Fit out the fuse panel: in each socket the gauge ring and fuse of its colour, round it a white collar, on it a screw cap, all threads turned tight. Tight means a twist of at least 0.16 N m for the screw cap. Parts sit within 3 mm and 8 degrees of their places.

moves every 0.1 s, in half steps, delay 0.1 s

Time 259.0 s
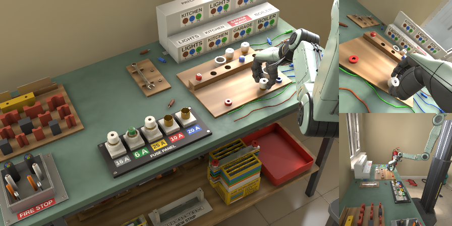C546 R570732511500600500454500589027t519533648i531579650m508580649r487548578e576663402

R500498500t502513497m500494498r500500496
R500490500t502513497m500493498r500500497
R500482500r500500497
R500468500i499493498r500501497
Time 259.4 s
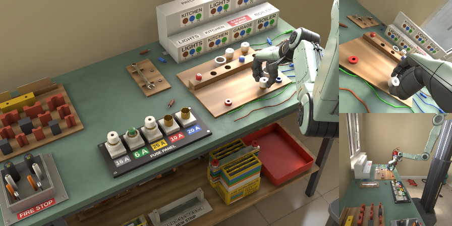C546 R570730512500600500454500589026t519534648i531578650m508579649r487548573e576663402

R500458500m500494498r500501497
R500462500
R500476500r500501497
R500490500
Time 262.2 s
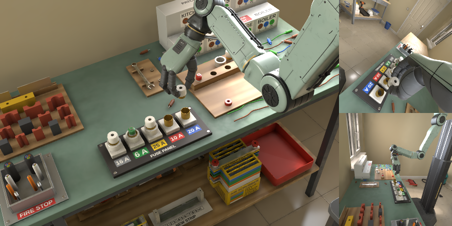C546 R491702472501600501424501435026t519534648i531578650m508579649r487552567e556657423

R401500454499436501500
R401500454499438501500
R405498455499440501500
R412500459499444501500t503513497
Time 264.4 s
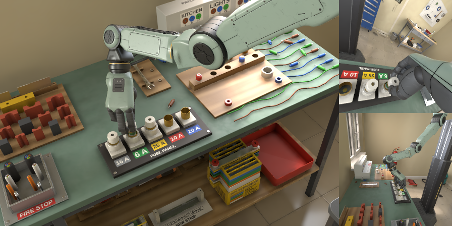C546 R456719455500600500492500400026t521534648i531578650m508579649r487552567e517633437

R503510500500502500500
R500504500500518500500
R500504500500536500500
R500504500501550501500
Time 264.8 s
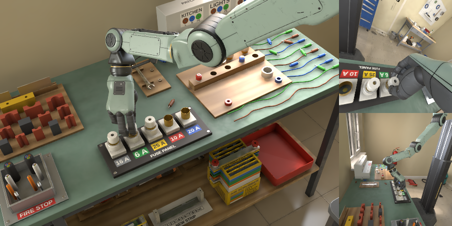C546 R456721455501600500483500401025t521534648i531578649m508579649r487552567e521636435

R500504500501560501500t501513496
R501502499499564501500
R500504500499570501500
R500504500500578500500
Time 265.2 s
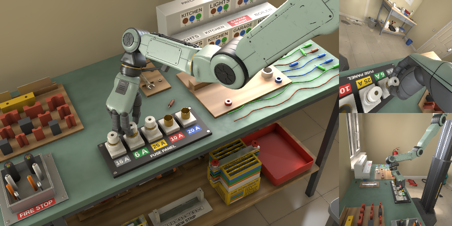C546 R456721455500600500442500419025t520534648i531578649m508579649r487552567e536649427

R501502499501580501500
R501502499501578501500
R499502499500574500500
R499502499500570500500
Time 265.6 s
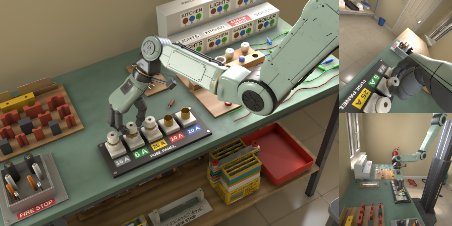C546 R456721455500600500406500465025t520534648i531578649m508579649r487552567e549658414

R500502500501566501500
R500502500501562501500
R500502500501558501500
R500502500503556500500
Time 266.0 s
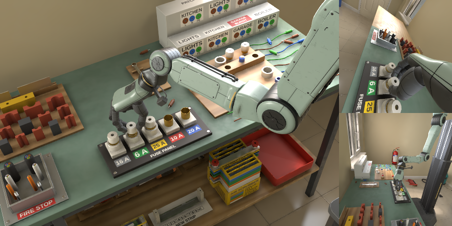C546 R456721454500600499401500513025t520534648i531578649m508578649r487552567e557661405

R500502500501554499500
R499502499500552500500
R500502500501552501500
R500502500500552500500
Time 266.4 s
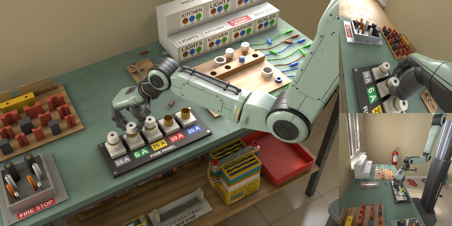C546 R456721454500600500414500551025t520534648i531578649m508578649r487552567e560662401

R500502500501552499500
R500502500501554499500
R500502500500554500500
R500502500500556500500
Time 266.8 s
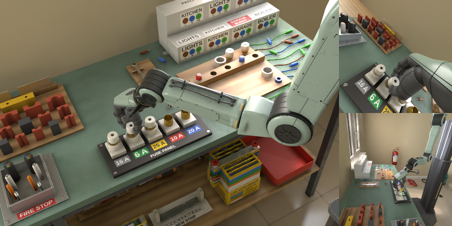C546 R456721454500600500442500581025t520534648i531578649m508578649r487552567e557662400

R500502500500562500500
R499502499499566499500
R499502499499568499500
R499502499499574499500
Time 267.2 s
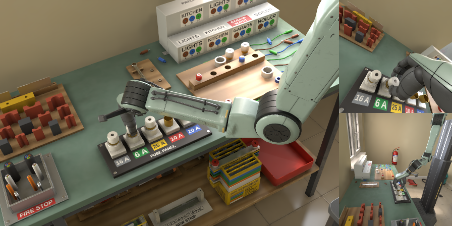C546 R456721454499600500486500599025t520534648i531578649m508579649r487552567e546659401

R500502500499578499500
R499502501499580499500
R499502501500580497500
R499500499500576497500
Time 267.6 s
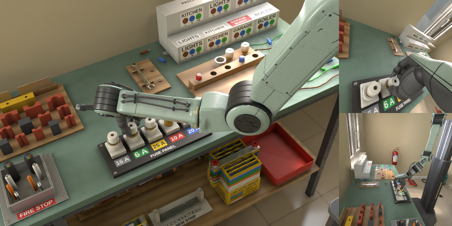C546 R456721454499600500544500590025t520534648i531578649m508579649r487552567e527650405

R500500500499570499500
R500500500499564501500
R500500500499558501500
R500500500499550499500
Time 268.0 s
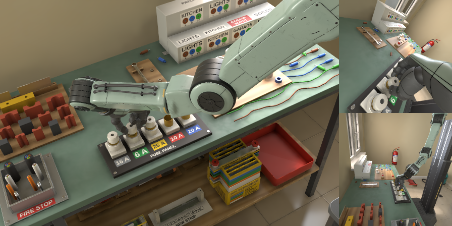C546 R456721454499600501583500556025t520534648i531578649m508579649r487552567e511639411

R500500500499534499500
R500500500499516499500
hold
hold
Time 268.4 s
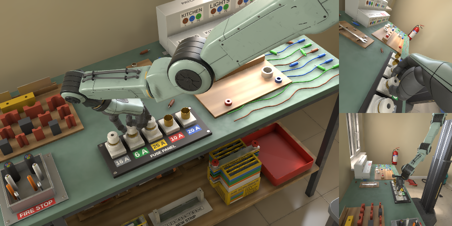C546 R456721454501600500593499537025t520534648i531578649m508579649r487552567e504631415

R500500500499500501500t502510498i499495499m500495499
Rt501504500i500498500m500498500
Rt500499500i500501500m500500499
R500500500500498500500m500501500
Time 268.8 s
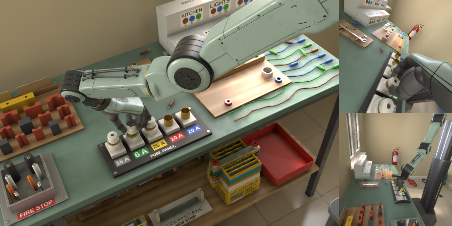C546 R456721454500600500593500537027t520533648i531579650m508579649r487552567e504632415

R500500500500482500500i500501500
R500500500500464500500t500499500i500501500m500501500
R501498499501452501500m500501500
R501496499501444501500
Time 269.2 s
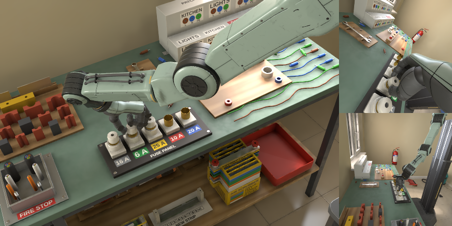C546 R456721454500600499585500553030t520532648i531581650m508581649r487552567e512640410

R500496500501440501500
R500498500500434500500
R501500501500424500500
R501500501501420501500
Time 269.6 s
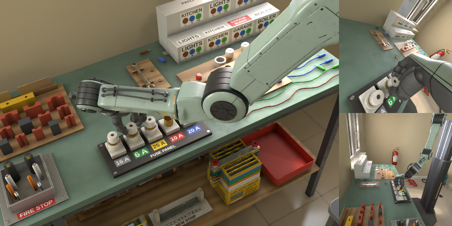C546 R456720454501600499550501587030t520531648i531581650m508581649r487552567e529652404

R503500500501420501500
R503500500501422501500t500501500
R501500501500426503500t500499500i500501500m500501500r500498504
R500502500500430503500
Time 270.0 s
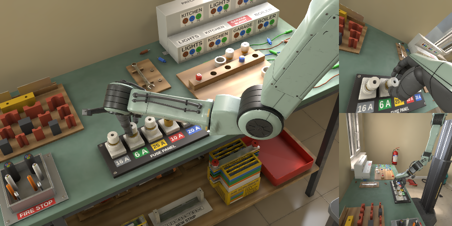C546 R456720454501600500491500600031t520531648i531581650m508581649r487552567e547659401

R500502500499434501500
R500502500499440501500i500501500r500499504
R500500500500444503500t500499500m500501500r500499506
R501502501500444503500r500499506
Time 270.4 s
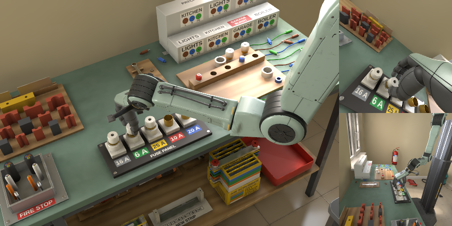C546 R456720454501600500445500584033t520530648i531582650m508582649r487549573e557662400

R500500503499446501500i499501500r500499505
R499502501500448500500
R499500501500450500500r500500502
R501500501499450501500
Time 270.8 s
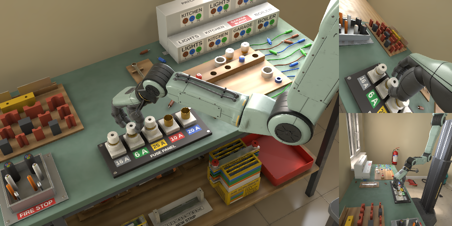C546 R456720454500600501416500555034t520530648i530583650m508583649r487548579e559662401

R501500501499448501500
R500502500500446500500
R500500500500444500500
R500500500499442499500
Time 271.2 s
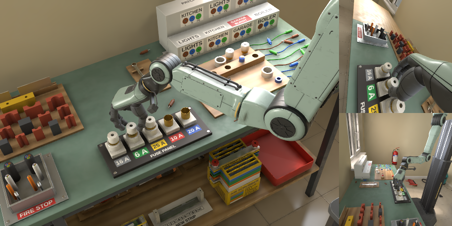C546 R456720454500600501401500517034t520530648i530583650m508583649r487549580e557661405

R499500501499440499500
R500500503500436500500
R501500501500432500500
R500500500499428499500
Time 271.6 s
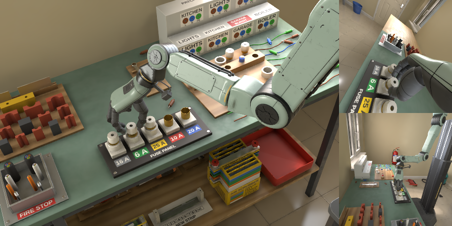C546 R456720455500600501405500470034t520530648i530583650m508583649r487549580e548657415

R499500501499424499500
R499500501499420499500
R500500500499424499500
R500500500500430497500
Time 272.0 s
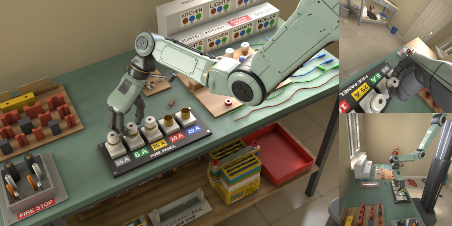C546 R456720455499600500437499422034t520530648i530583650m508583649r487549580e534648428

R500500500500434497500
R500500500499440499500
R500500500500450500500
R500500500501464499500
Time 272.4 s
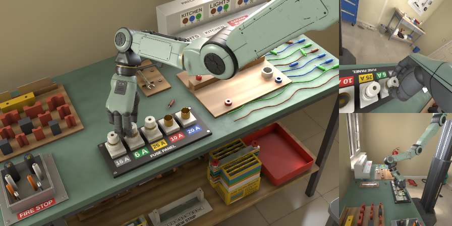C546 R456721455499600499480499402034t520530648i530583650m508583649r487549580e520635436

R501500499501482499500
hold
hold
R501498501
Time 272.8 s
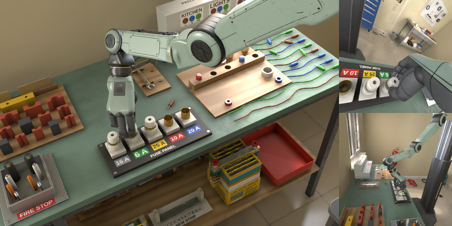C546 R456721454500600500492500400034t520530648i530583650m508583649r487549580e517633437

hold
hold
hold
hold
R500500500t500503500i500496500m500496500
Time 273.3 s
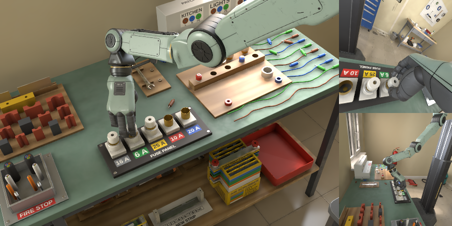C546 R456721455500600500492500400034t520530648i530583650m508583649r487549580e517633437

hold
R499500501500504500500i500496500m500496500
R500500500500518500500t500498500i500496500m500496500
R500500500500534500500t500501500i500499500m500499500
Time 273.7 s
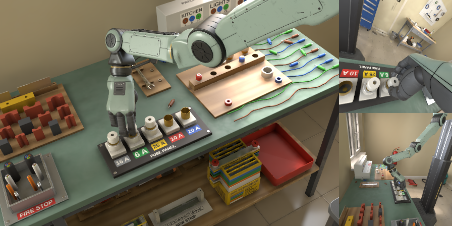C546 R456721455500600500486500401029t520531648i531579650m508579650r487549580e519635436

R501500501500550500500t500510498i500496499m500497499r500500498
R501500501500560500500t501518496i499493498m499493497r500500496
R501502499500566500500t502517496i499491498
R500502500501572501500m500492497r500500496
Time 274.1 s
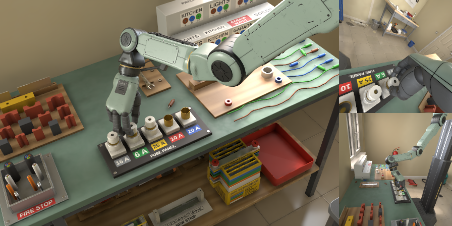C546 R456721455501600500445500416025t519534648i531578650m508578649r487549576e532647429

R500502500501578501500t503518495i498489497m500490497r500500497
R500502497501578501500r500500497
R501502499501576501500r500501497
R500502500500572500500
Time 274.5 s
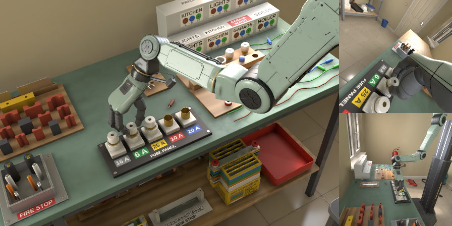C546 R456721455500600500408500461024t519534648i531578650m508577649r487549572e547657416

R500502500500568500500r500501497
R500502500501562501500
R500502497501560501500t502519495r500501497
R499502499501558501500
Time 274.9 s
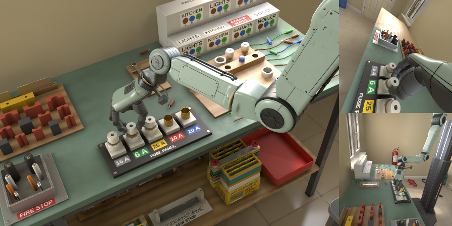C546 R456721455500600500400500509024t519534648i531578650m508577649r487550569e556661406

R499502499500554500500
R500502500500552500500
R499502499501552499500
R499502499501552499500
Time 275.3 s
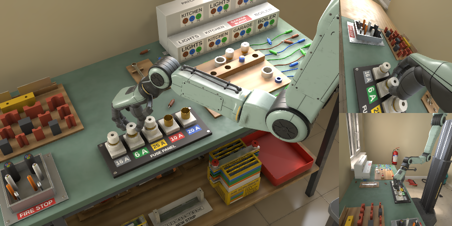C546 R456721454500600500412500548024t519534648i530577650m508577649r487551568e559662401

R500502500500552500500
R500502500500552500500
R499502499501554499500
R499502499501556499500
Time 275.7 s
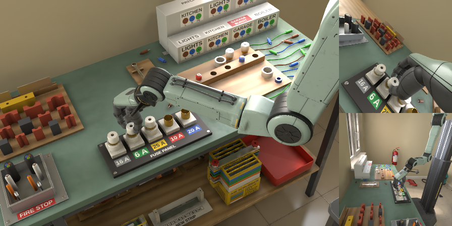C546 R456721454500600500438500579024t519534648i530577650m508577649r487551568e557662400

R500502500500556500500
R500502500500560500500
R499502499500566500500
R499502499499570499500
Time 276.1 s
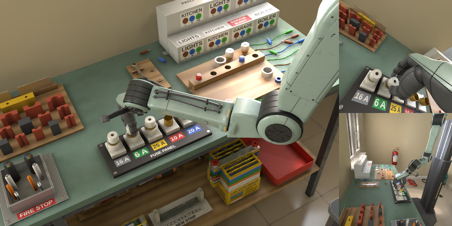C546 R456721454499600500480500598024t519534648i530577650m508577649r487551568e549660400

R497502500499574499500
R497502500499578499500
R499502499499580499500
R499502501500582497500
